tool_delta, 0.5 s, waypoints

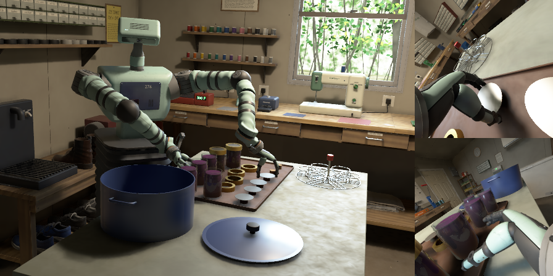R -29 528 1745, 89 34 -29, -31 0 -95, 81, tips 13 -10 104, 20 88 105, 6 88 106. L 269 542 1725, 0 100 0, -96 1 -29, 63, tips 13 -1 105, 20 -77 105, 5 -78 105. Base. Camera 571, 1 23 97, 100 -5 0

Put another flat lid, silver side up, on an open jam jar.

R510501527500500500500t499499499 L497508467500500501482t500495500i500504500m500503500 B500500500
